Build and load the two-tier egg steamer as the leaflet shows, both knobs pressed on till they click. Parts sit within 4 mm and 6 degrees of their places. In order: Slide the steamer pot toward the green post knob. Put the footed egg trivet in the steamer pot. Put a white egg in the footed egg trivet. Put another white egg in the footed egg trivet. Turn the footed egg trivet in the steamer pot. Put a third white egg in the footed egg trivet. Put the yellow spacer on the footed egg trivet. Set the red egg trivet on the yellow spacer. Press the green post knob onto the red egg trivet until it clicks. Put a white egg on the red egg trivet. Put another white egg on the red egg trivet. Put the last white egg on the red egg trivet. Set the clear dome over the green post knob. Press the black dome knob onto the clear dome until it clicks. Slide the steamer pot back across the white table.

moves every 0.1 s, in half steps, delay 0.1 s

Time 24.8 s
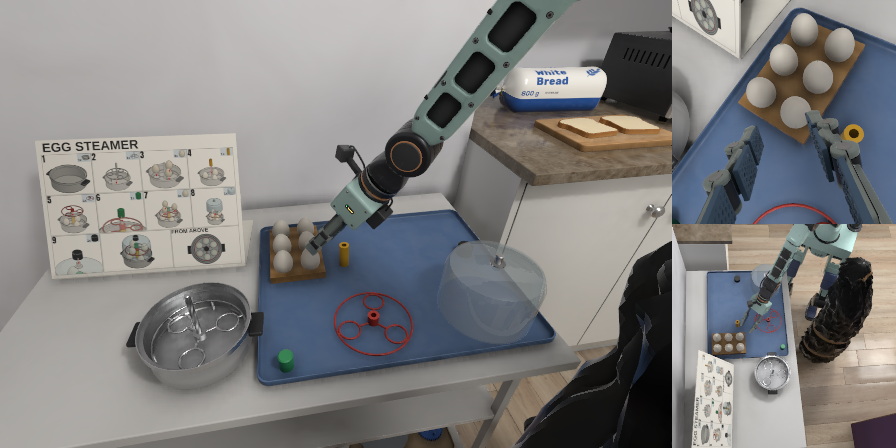C535 R496606388452581533557500582047e570477335

hold
hold
hold
hold
R488514508
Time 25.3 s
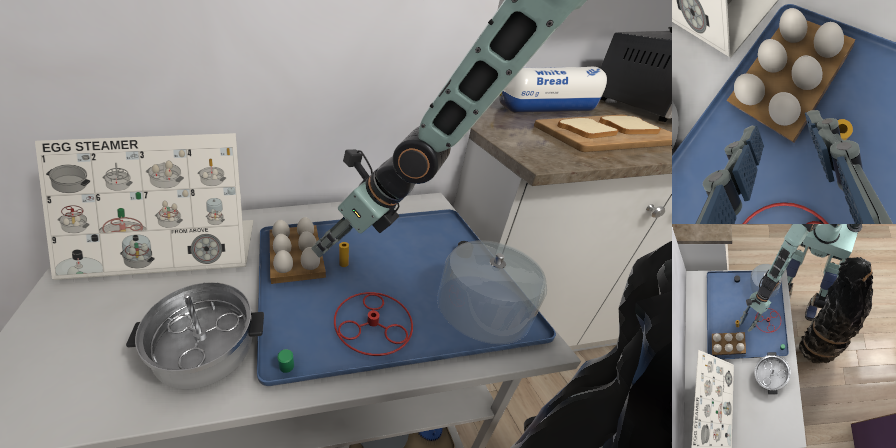C535 R498608389452581534558500581047e571478336

R478530515
R475542518
R473544519
R473544519
R473542519
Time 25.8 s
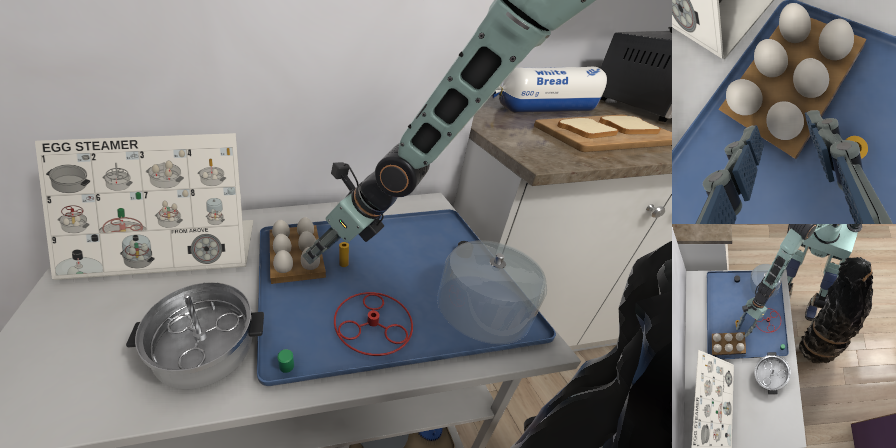C535 R492617393452581534558500581047e566486340

R479536516
R484528512
R492514506
hold
R500498500
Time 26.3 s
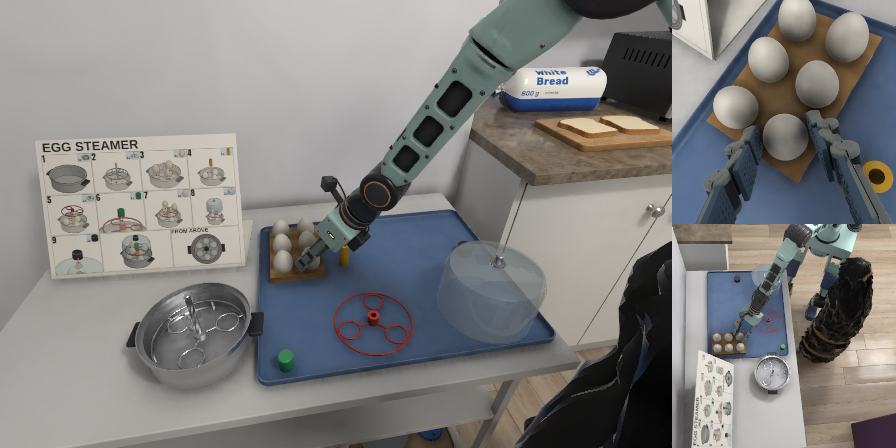C535 R488625397452581534558500581047e562496343

R500500500500500500493
hold
hold
hold
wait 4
R500472500
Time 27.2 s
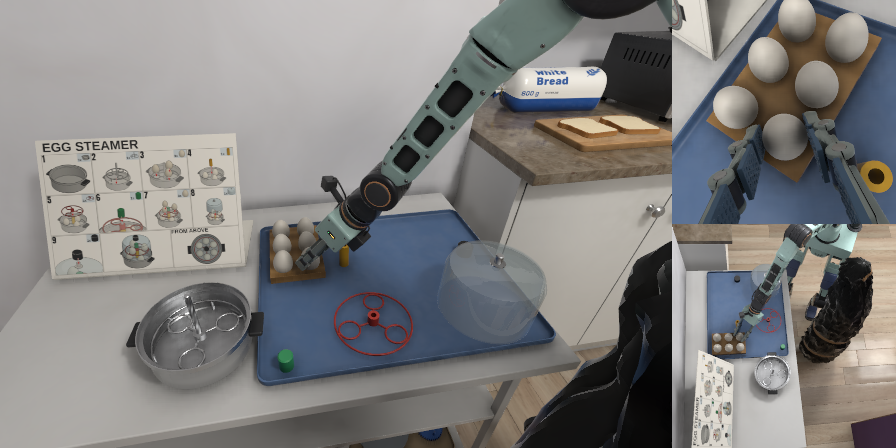C535 R488625397452581534558500581041e562496342

R499442498
R496412500500498500500
R492400497
R486390498502498499500
R476394491
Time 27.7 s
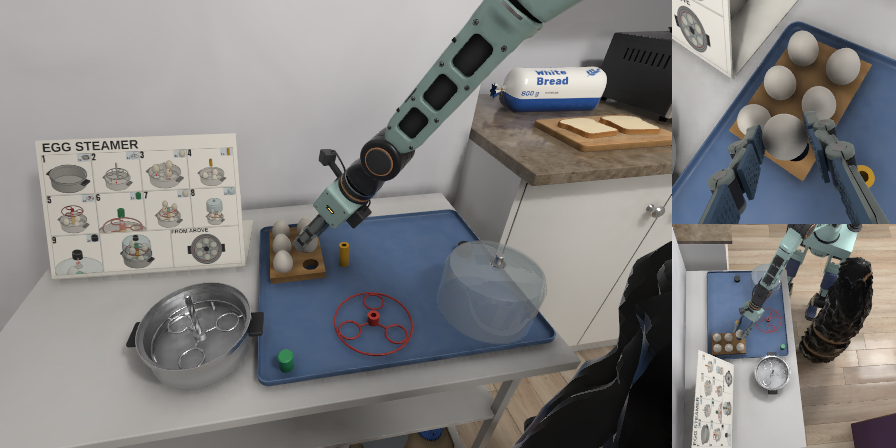C535 R487608396452581534558500582041e568484340

R460406485501496502500
R443420478501494502500
R423450467501492502500
R409482456503492501500
R405502447503492501500
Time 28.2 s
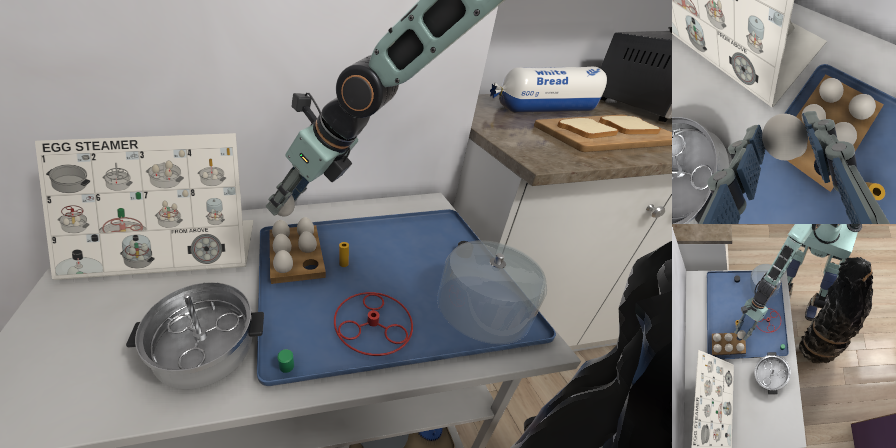C535 R475585391450580532554500584041e570476332

R410502442503490501500
R412502437503490501500
R414504434502492504500
R417504426502490504500
R425504424503490503500
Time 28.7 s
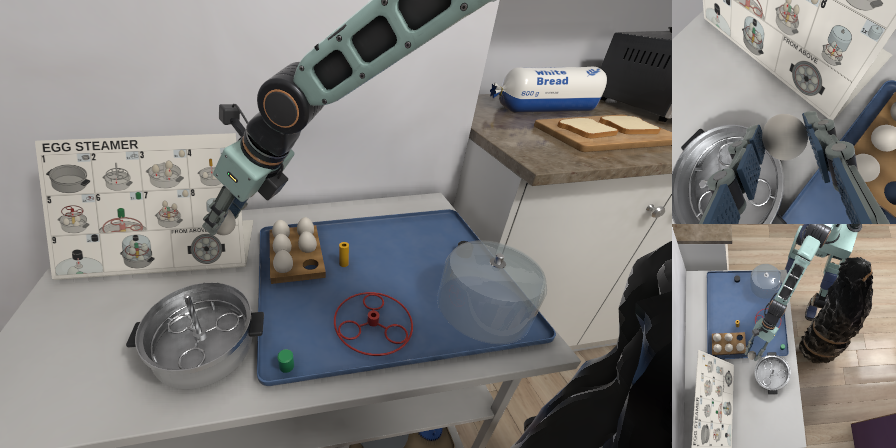C535 R449586375447580529547498588041e557487323

R434514424503492501500
R440532426503492501500
R457562445501494502500
R475584465501496502500
R488584484
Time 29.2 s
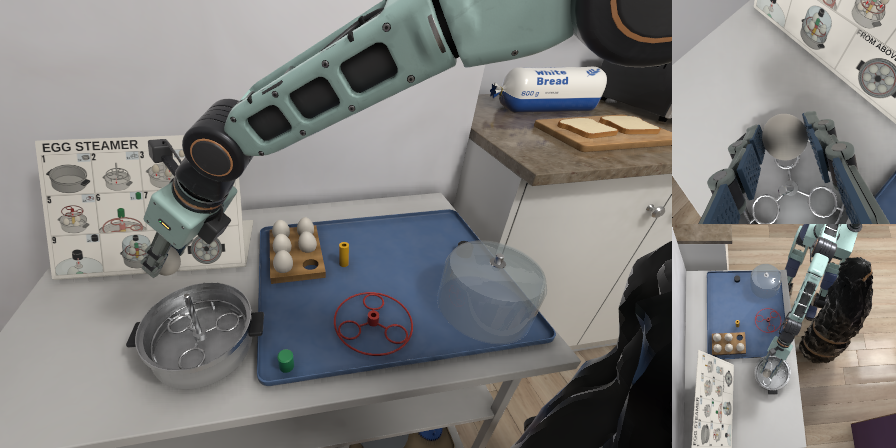C535 R432593356444579527540497592041e547501314

R495562494501498502500
R499530498
hold
hold
R501500502
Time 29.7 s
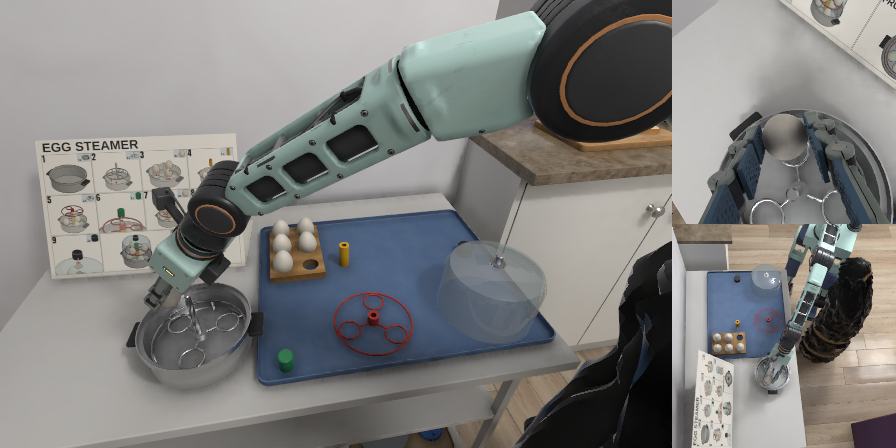C535 R431607354444578526539497592041e544510313

R501504502
R502522499
R504544498
R502560499
R501560502
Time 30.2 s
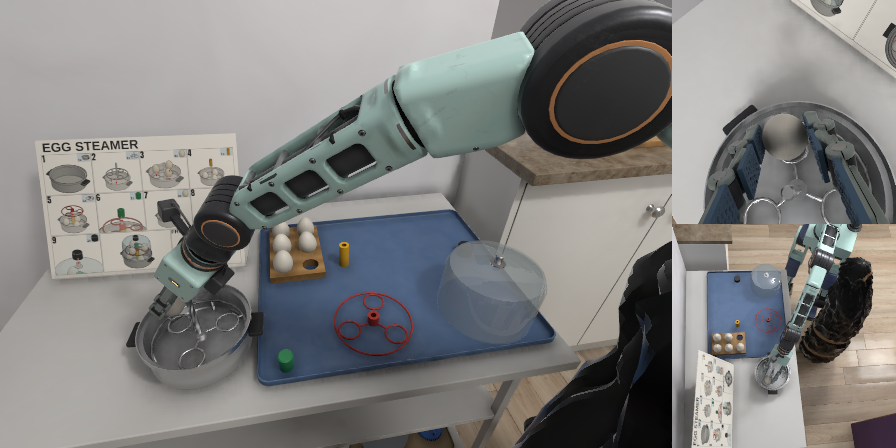C535 R431614354444578526539497592041e544513313

R500546500
R500528500501500502500
R500510500
R502504499
hold
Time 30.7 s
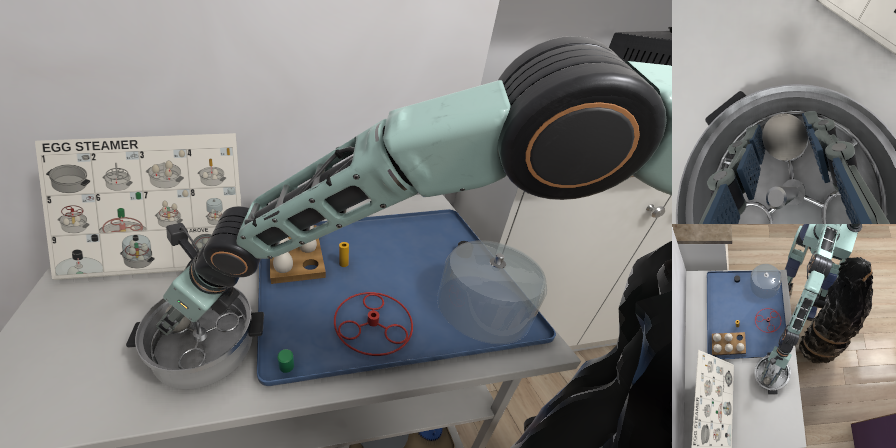C535 R431622354443578527539497592041e542521313

hold
R500502500500500500507
hold
hold
hold
R500494500
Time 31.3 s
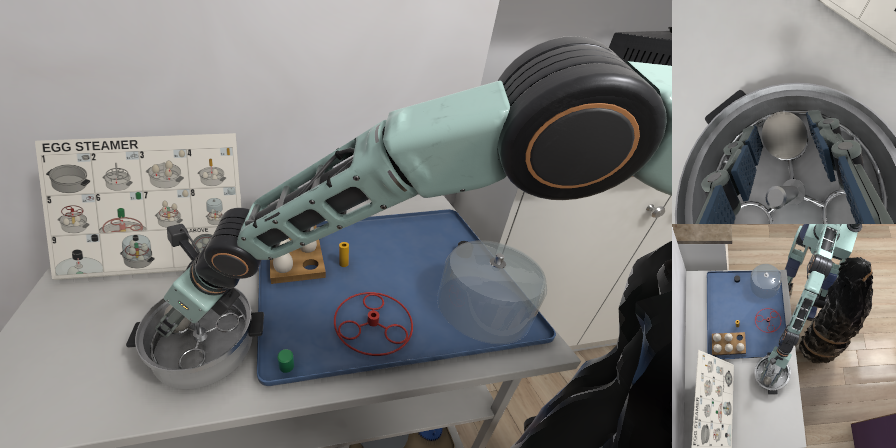C535 R431622354443578527539497592048e542521313

R500470500
R500440500
R501410502
R507398506499502498500
R517394518498502496500
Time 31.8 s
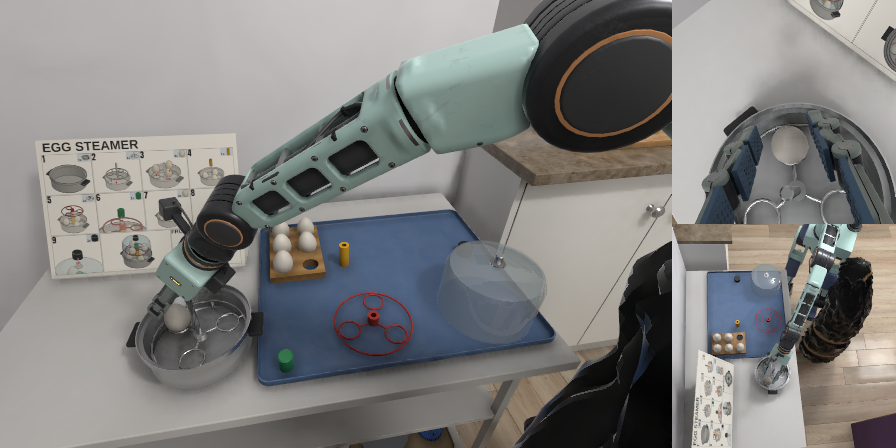C535 R431608354443578527539497592048e544512312

R530406532496504495500
R548438553496506495500
R564476567495506494500
R574502578494508492500
R575516578495510494500
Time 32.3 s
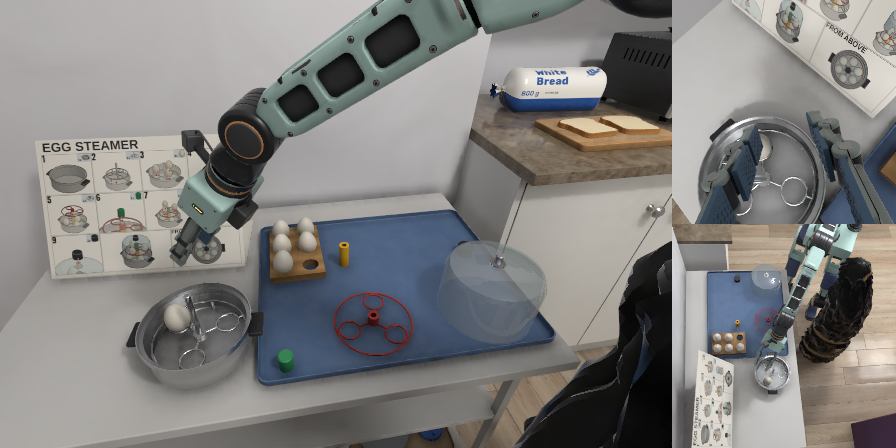C535 R444591367447581527543498590048e552493319

R578522574495508494500
R581522575494508492500
R583520576494510492500
R584524572494510492500
R585522569495508494500
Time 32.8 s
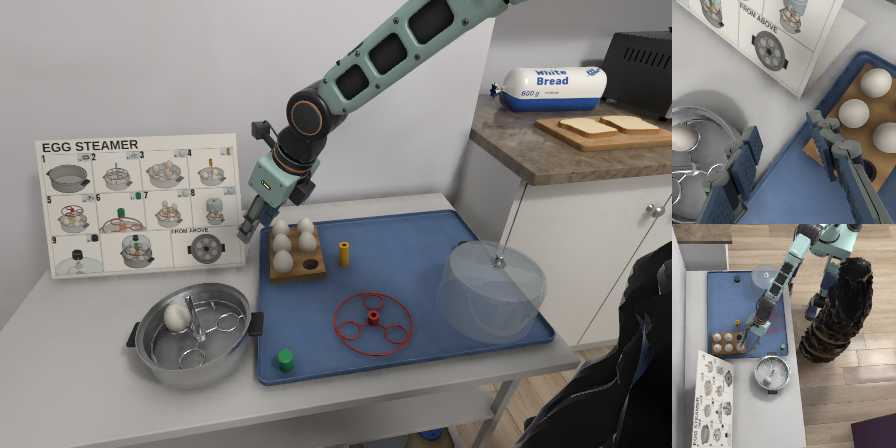C535 R466597387455585527551500586048e560488332

R585520569495508494500e539492552
R586524568496510491500e539496550
R581530562496508491500e533502544
R562536544497506495500
R539540528498504496500
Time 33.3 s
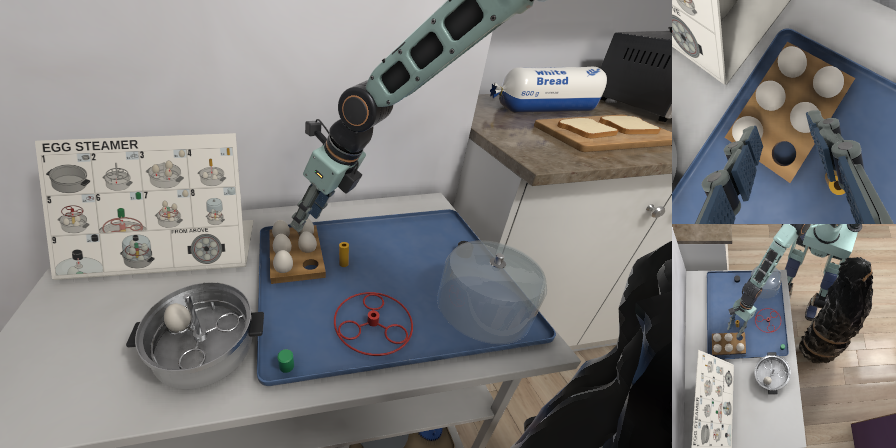C535 R488604405463589526557500582048e570486345

R516526510
R504508505
hold
hold
R489522505
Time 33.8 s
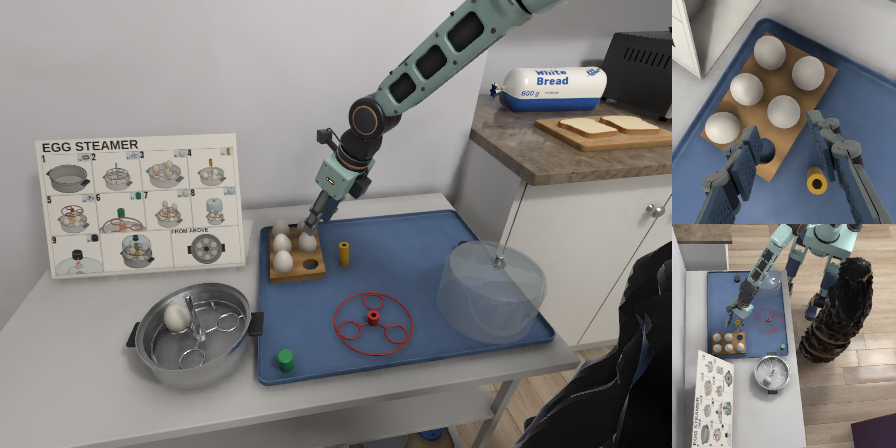C535 R492608407464590526558500581048e572489349

R479544512
R474558516
R475558518
R478552515
R484542512
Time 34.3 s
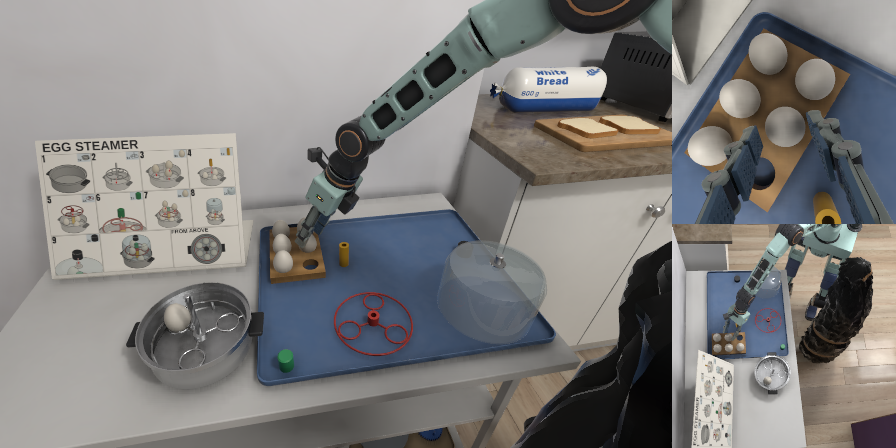C535 R487620410464590526558500581048e567500351

R490522507
hold
hold
R502500499500500500492
hold
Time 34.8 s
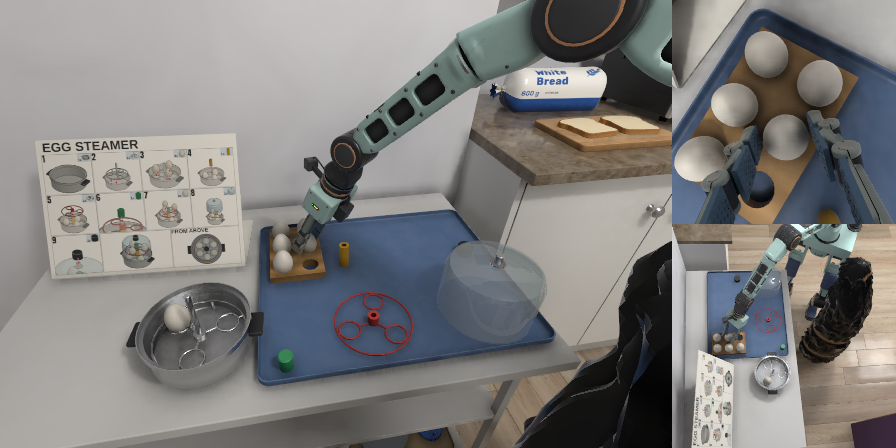C535 R485625412464590526558500581048e565507352

R500500500
R500500500500500500497
hold
hold
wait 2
R500474500
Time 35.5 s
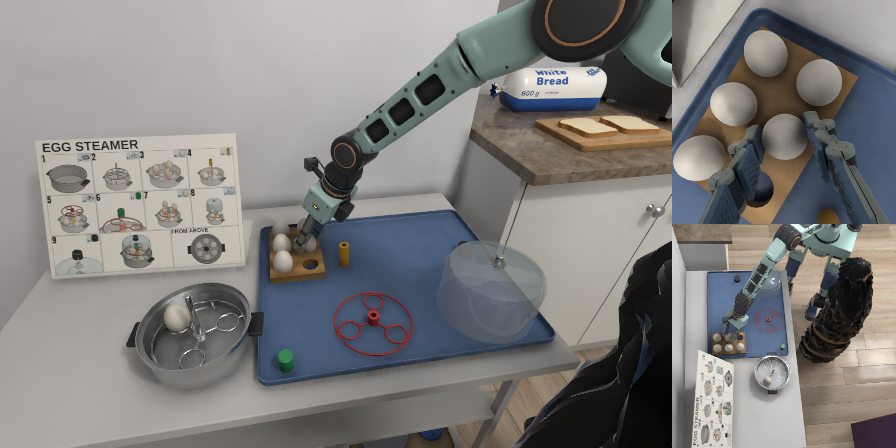C535 R485625412464590526558500581041e565507352

R499444498500498500500
R500414496498494501500
R502404490498492501500
R502396479498488501500
R503404463498482501500
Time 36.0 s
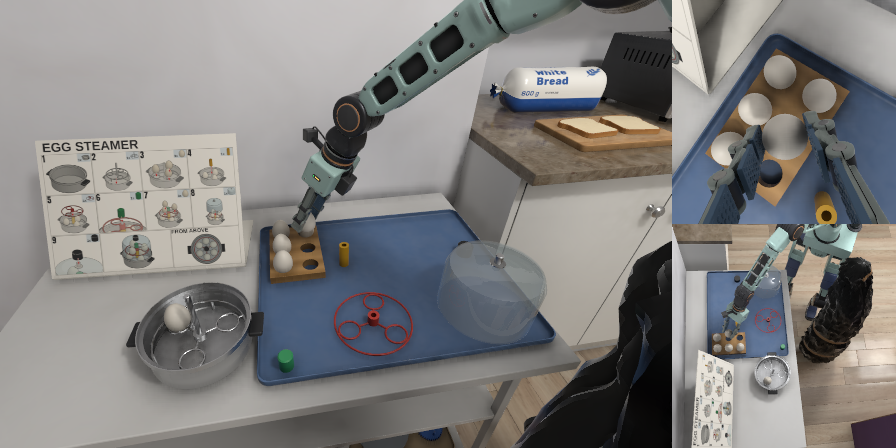C535 R485606410462590524554500584041e570495351

R504432447498476501500
R501460431498470501500
R495488421498466501500
R488506422496464502500
R482516422496464502500
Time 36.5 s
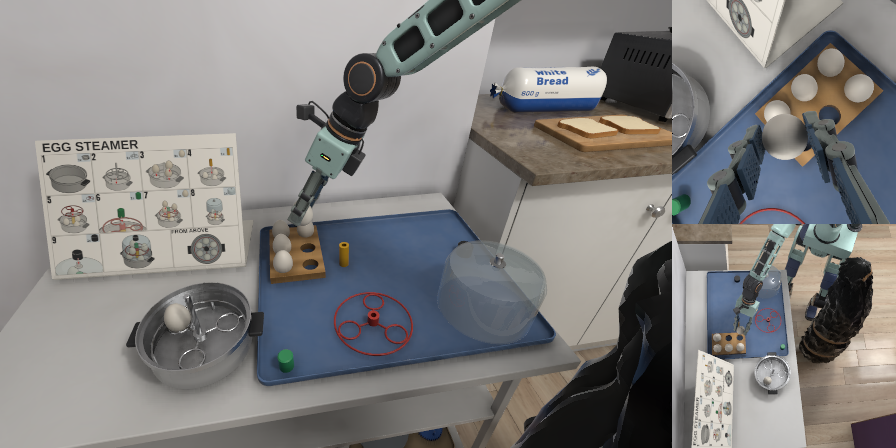C535 R484593393457589512531502595041e579481350

R476516423496464502500
R468514425496464502500
R461514430496464502500
R455516435497464503500
R446516439497464503500
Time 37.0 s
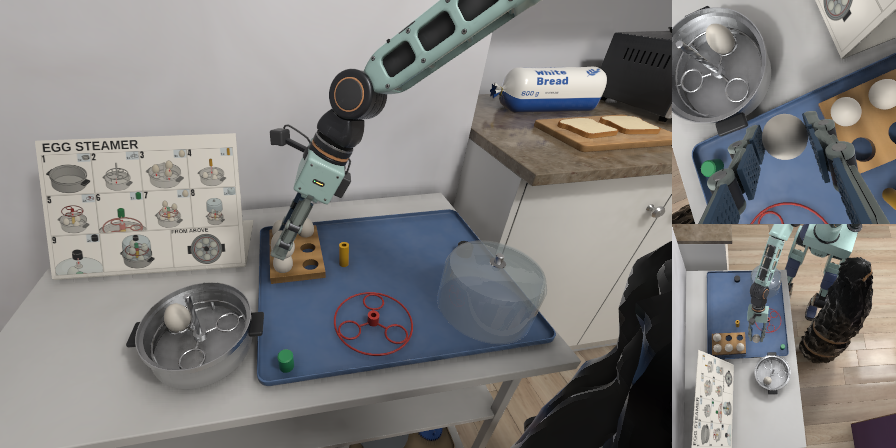C535 R476597373454589495497505600041e579486353

R443514447497466503500
R437514450497466503500
R431520455498464505500
R431526461500466504500
R445530472500474504500
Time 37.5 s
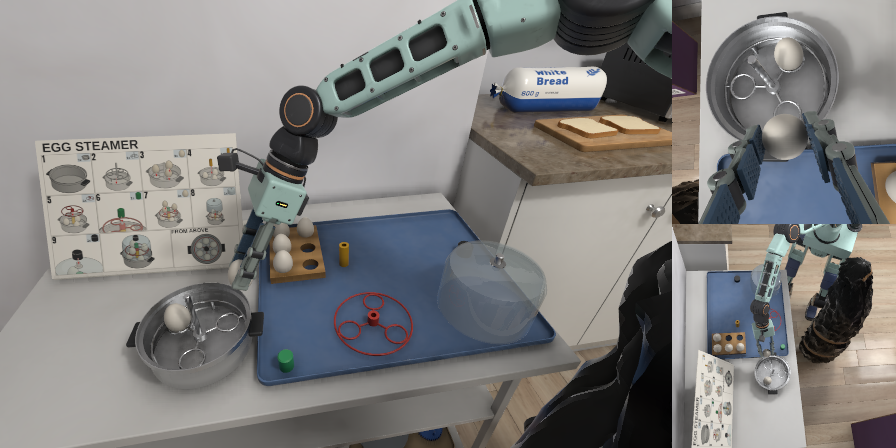C535 R459602359456587478464506593041e569503355

R463530482499482503500
R482520495499492503500
hold
hold
hold
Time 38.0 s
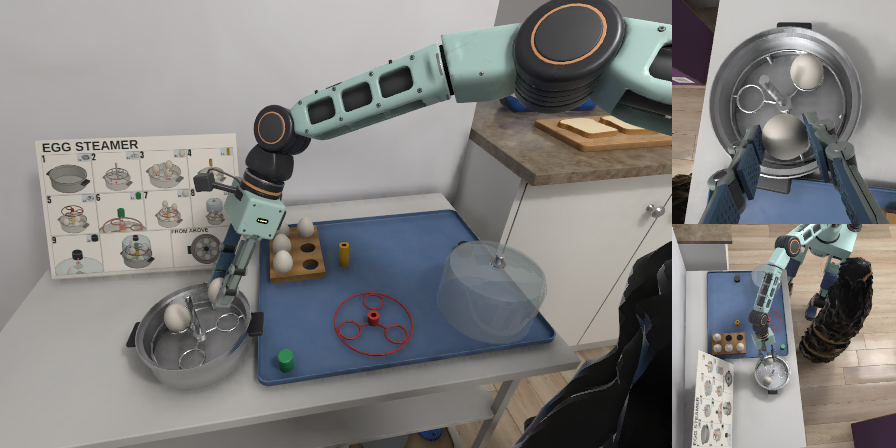C535 R452607356458586472454506589041e561518351

hold
R500522500500496500500
R498546501498492501500
R497562499496492502500
R497560499499494503500
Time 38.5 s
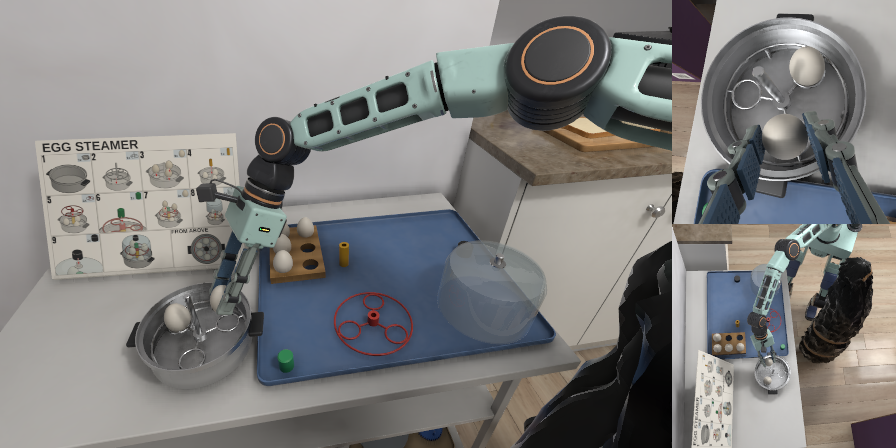C535 R452614356458586470451506587041e560522351

R499546498501496502500
R500528500500498500500
R501512502
hold
R500502500
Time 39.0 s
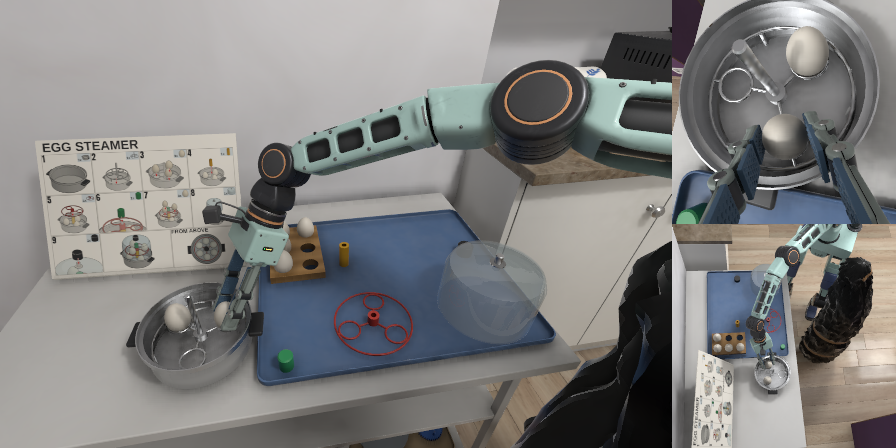C535 R452622356458585469448506585041e559532349

hold
R500502500500500500506
hold
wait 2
R500496500
R500474500
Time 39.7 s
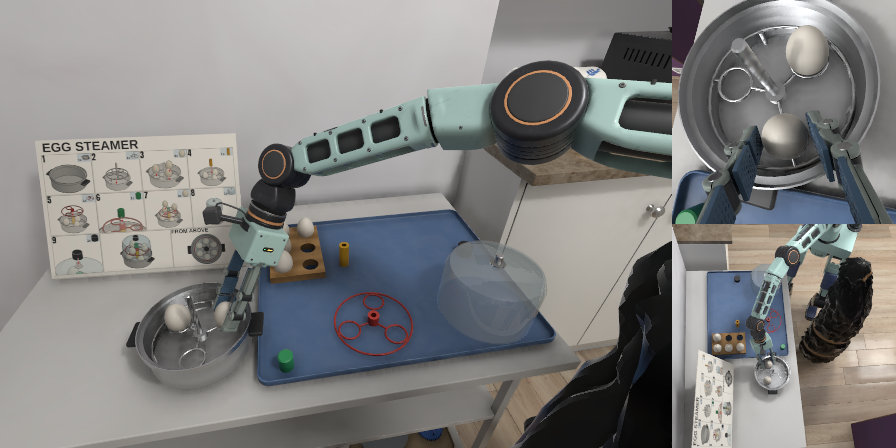C535 R452623356458585469448506585048e559533350

R500446500500502500500
R500418500501510502500
R501402497503518501477
R503398497503524501500
R503404492503530501500
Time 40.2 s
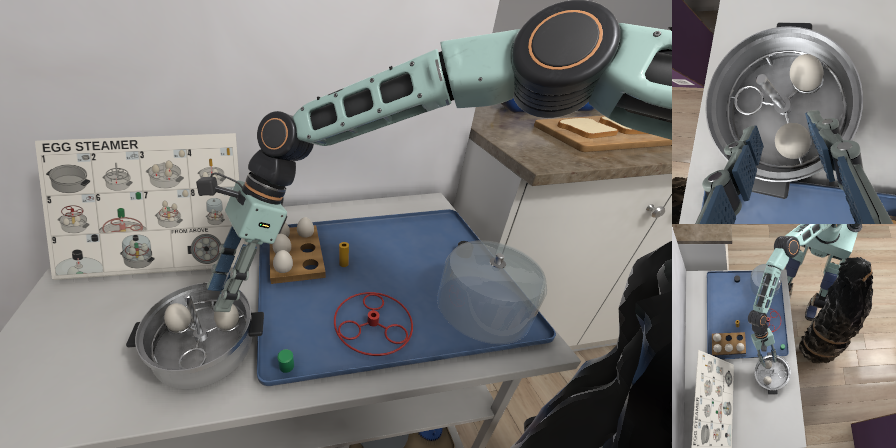C535 R452606356455585473455505589047e562516352

R505420487503534501500
R506442484503534501500
R503464483503534501500
R502478481503536501500
R502492479501536502500
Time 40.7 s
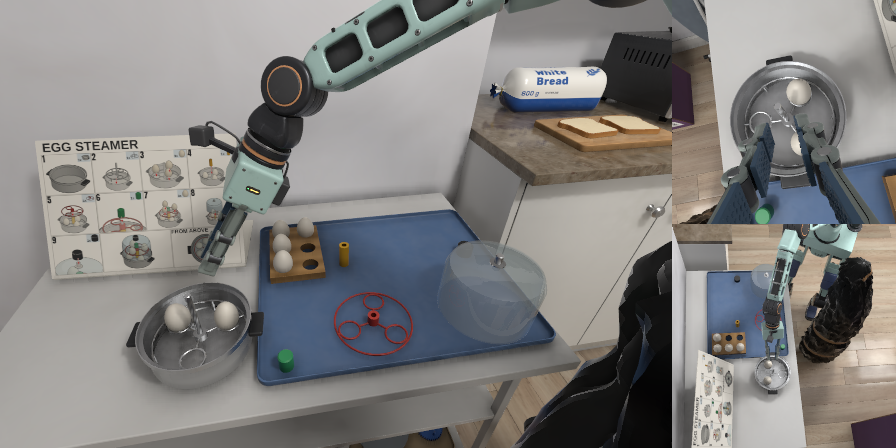C535 R453588353448585490484502599025e567490345

R500500480501536502500
R496510482503536501500
R493514481503536501500
R492518482503536501500
R491520484503536503500
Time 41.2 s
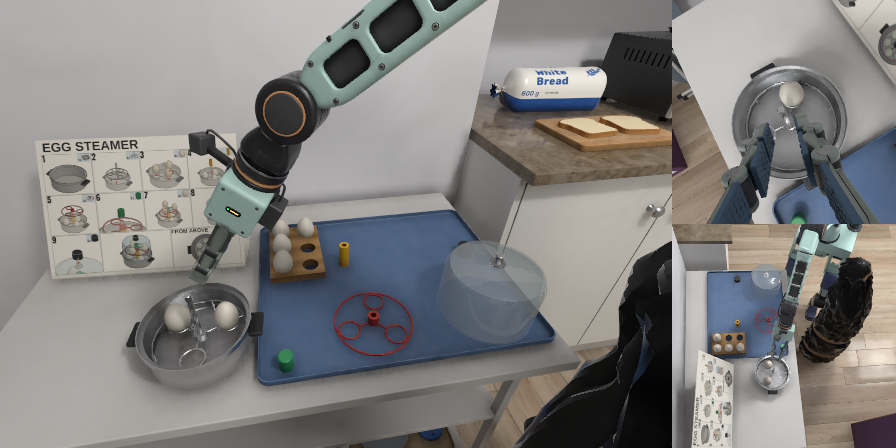C535 R453588348447584509517501598025e562481326

R488520484502536504500
R487520486501534502500
R490520492503528501500
R492516493503520501500
R497510495501512502500
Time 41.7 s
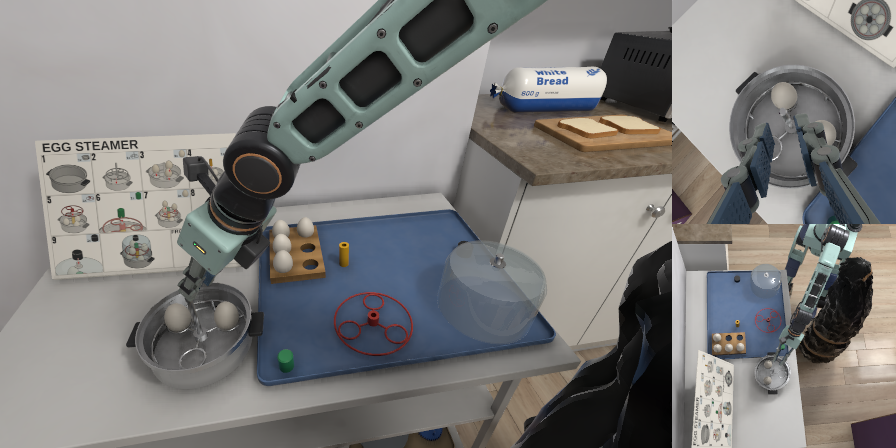C535 R450593344450583526547500589025e553485304

hold
hold
hold
R489518505
R481536511
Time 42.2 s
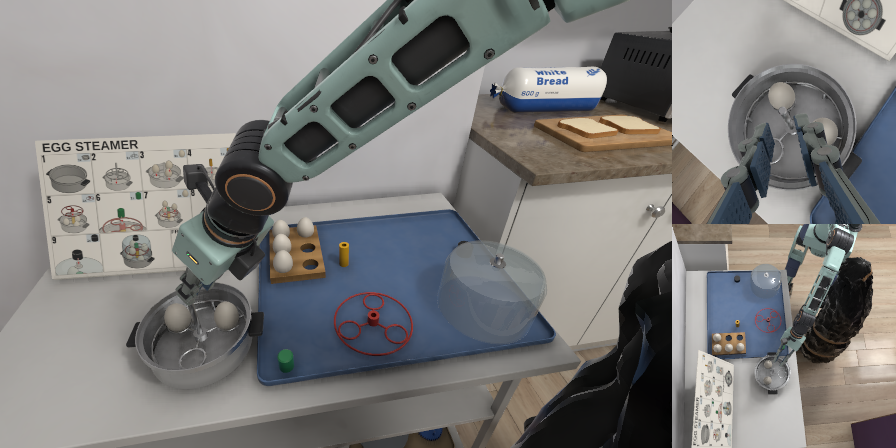C535 R449595344451582529551500586025e552486300

R476546515
R476542515
R479538512500500500500
R483532510
R490518507
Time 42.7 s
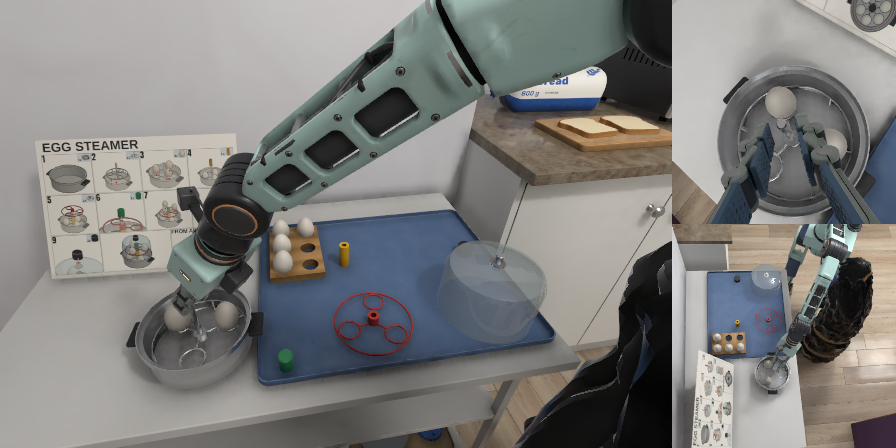C535 R444605347452583529551500586025e547498304

hold
hold
R500498500500500500476
hold
hold
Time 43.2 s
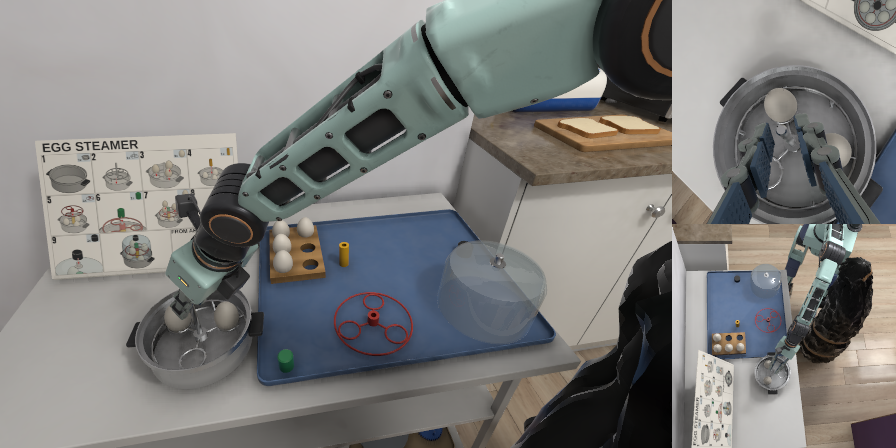C535 R442607348452583529551500586024e546501304

hold
hold
hold
hold
hold
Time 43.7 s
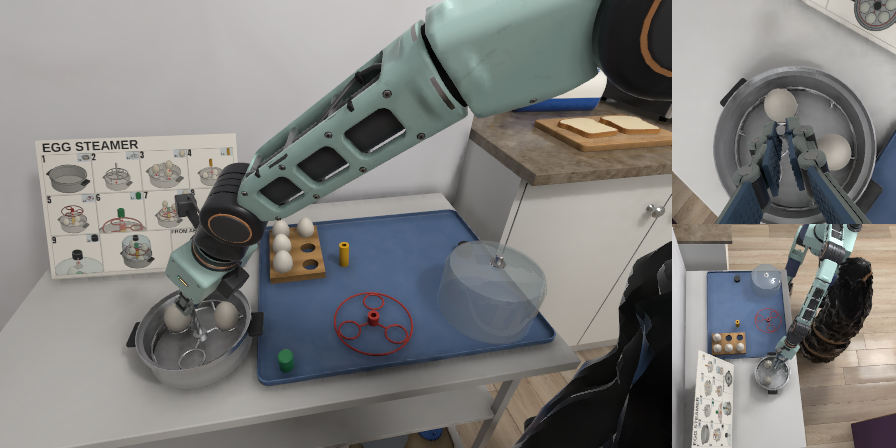C535 R442607348452583529551500586009e546501304

R500496500500496500500
R500494500500492500500
R501494502500482500500
R501496502500474500500
R500498504500470500500
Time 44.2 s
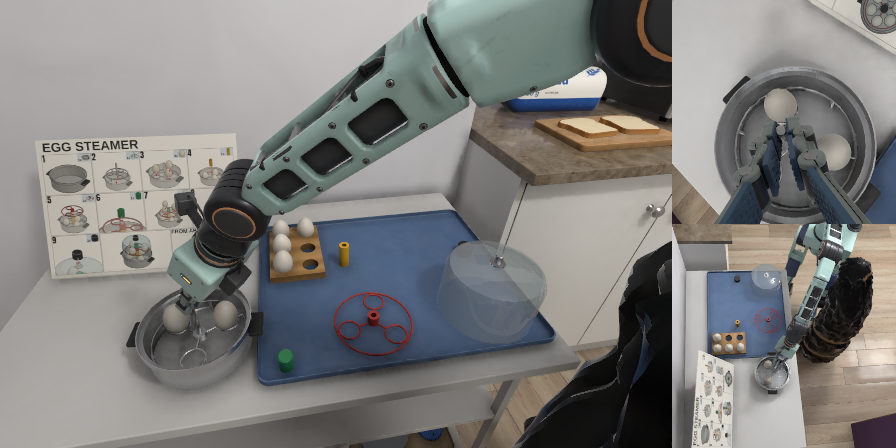C535 R442607348450583526545500589009e547499308

R499498503500468500500
R501498502500468500500
R501498502500468500500
R501500502500468500500
R499500503500468500500
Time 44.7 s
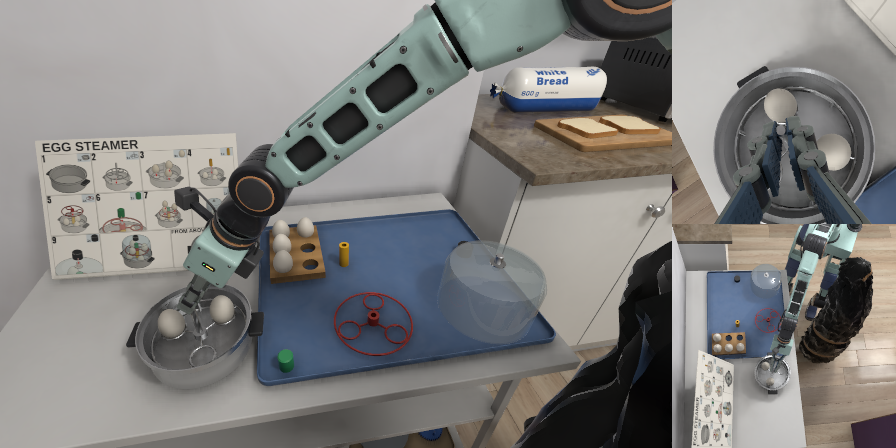C535 R442607349445583510518499598009e552499326

R500498504498468501500
R501496502498468501500
R501498502500468500500e522538558
R500500500501468502500
R500500504499468503500
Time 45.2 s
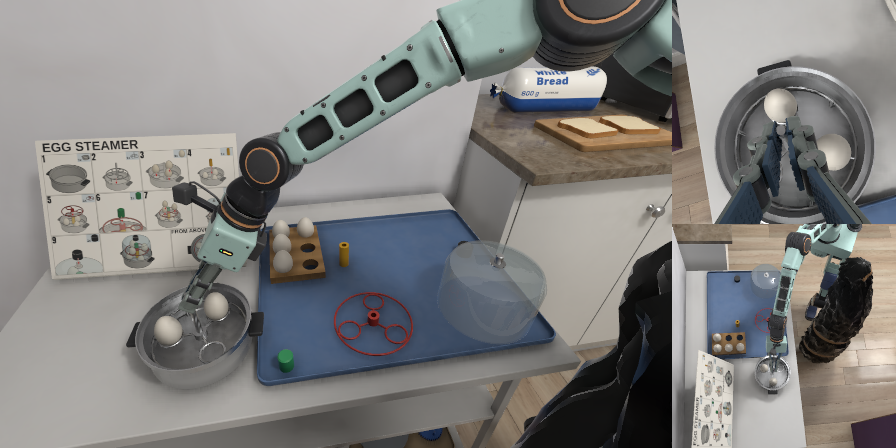C535 R442607349445583493488500599009e558506342

R499498503498468501500
R499498503500468500500
R500500500501468502500
R500500500501470502500
R499500503500474500500
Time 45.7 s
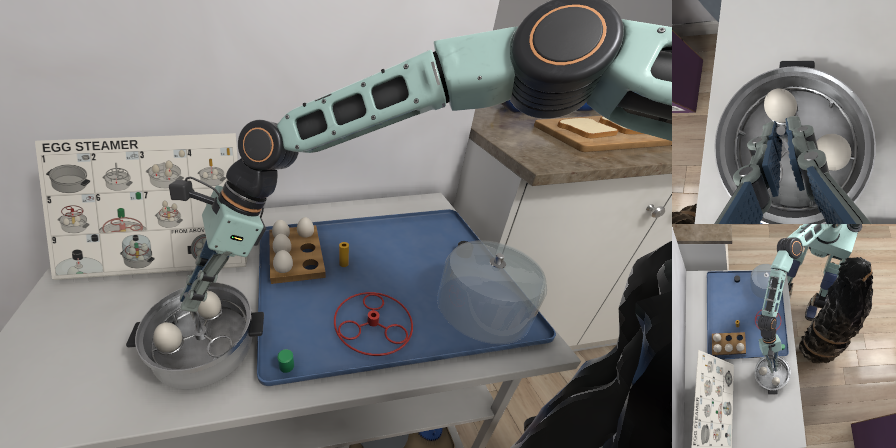C535 R442607350449583477458500591009e559519349

R498502501500482500500
R499504498
R499502498501498502500
hold
hold
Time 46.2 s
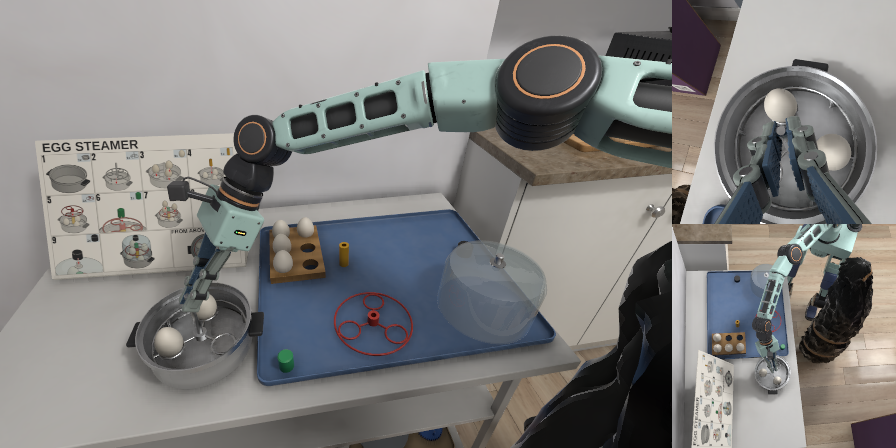C535 R442607350452583470446500584009e557527347

hold
R500502500500500500521
hold
hold
hold
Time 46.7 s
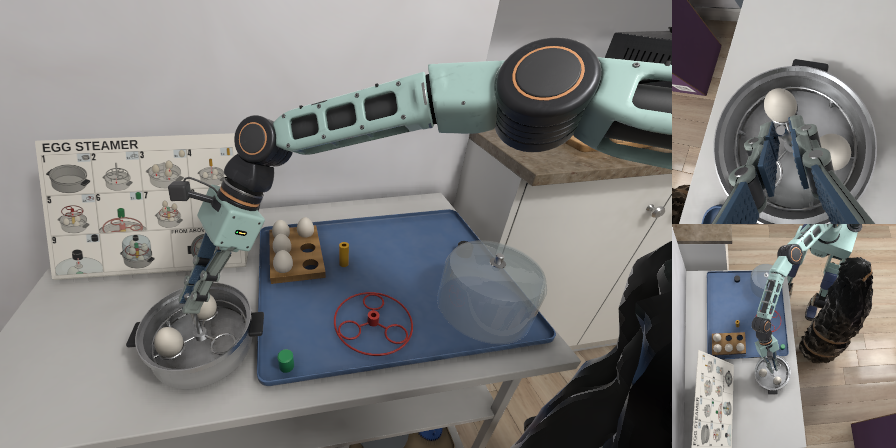C535 R442607350452583470446500584020e557527347

hold
hold
R500486500
R500462500
R507438501499504498500
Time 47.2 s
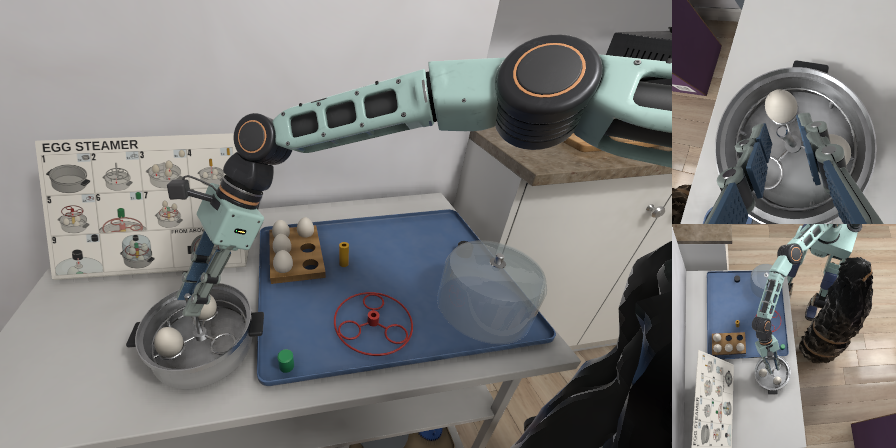C535 R442606350452583470446500584030e557526347

R517424503498512496500
R530432508499520494517
R544454515498528490500
R548478518497532488500
R549490519498532490500
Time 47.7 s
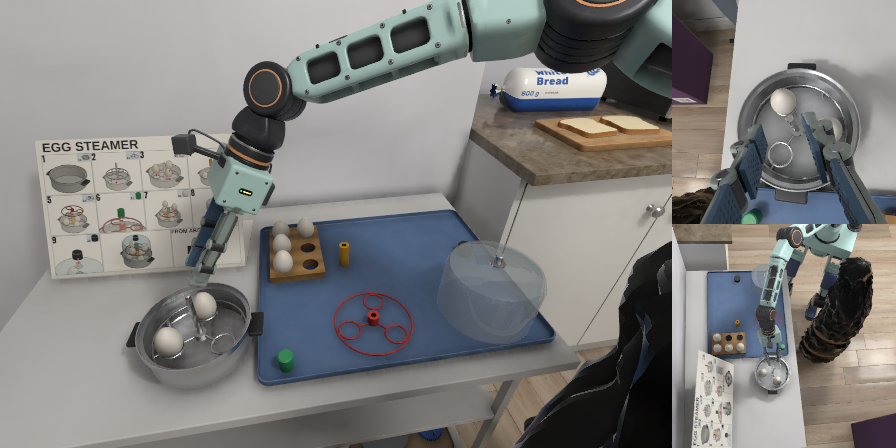C535 R449590352452585477462503592045e564507351

R548498522498532490500
R547504527498534490500
R545510530498534490500
R544512533499534489500
R540514534500532491500
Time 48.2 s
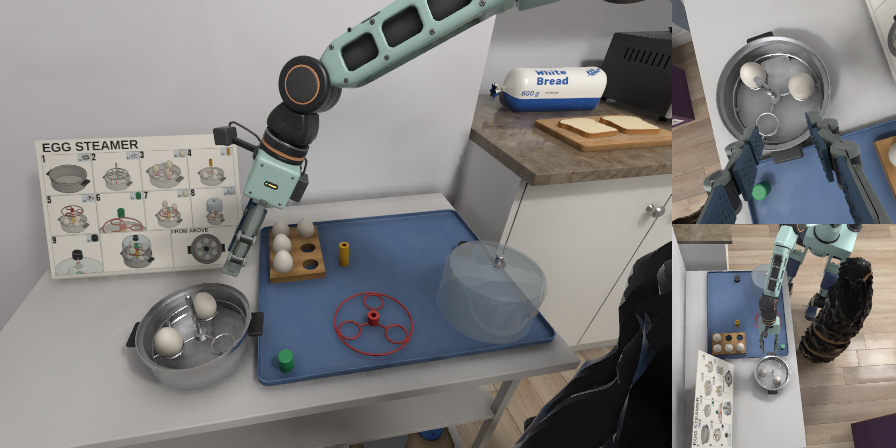C535 R462591359454588490493508599047e571491350

R535516539500532491500
R533518542500534491500
R529520544500534491500
R525520546501534493500
R521522550503534492500
